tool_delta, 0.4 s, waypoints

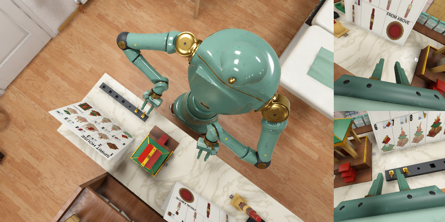R -130 1211 198, -48 63 -61, -79 -2 61, 35. L 199 1162 -84, -22 68 -70, -95 0 30, 30. Base. Camera 2166, 0 99 16, 100 0 0

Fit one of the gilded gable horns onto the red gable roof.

R473501572501500500500 L500500500 B500500500
